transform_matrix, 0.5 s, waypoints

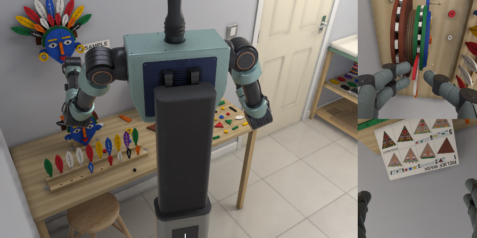R 527 -238 1225, 77 19 -60, -15 98 12, 126, tips 0 -75 146, 12 74 147, -12 74 147. L 526 409 1050, 5 14 -99, -94 -33 -9, 18, tips 0 17 145, 12 -17 146, -12 -18 146. Base. Camera -938 203 1979, 79 -18 -58, -21 -98 1
right matrix: -0.616 -0.151 0.774 0.527 0.000 0.982 0.191 -0.238 -0.788 0.118 -0.604 1.225; gripper: 0.126; thumb: 0.000 -0.075 0.146; index: 0.012 0.074 0.147; middle: -0.012 0.074 0.147
left matrix: 0.341 -0.939 0.048 0.526 -0.933 -0.331 0.138 0.409 -0.114 -0.092 -0.989 1.050; gripper: 0.018; thumb: 0.000 0.017 0.145; index: 0.012 -0.017 0.146; middle: -0.012 -0.018 0.146
base: 0.000 0.000 0.000

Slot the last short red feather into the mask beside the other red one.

right matrix: -0.615 -0.151 0.774 0.527 0.000 0.982 0.191 -0.238 -0.788 0.118 -0.604 1.225
left matrix: 0.339 -0.940 0.041 0.465 -0.933 -0.331 0.139 0.364 -0.117 -0.086 -0.989 1.045; gripper: 0.021; thumb: 0.000 0.020 0.145; index: 0.012 -0.018 0.146; middle: -0.012 -0.019 0.146
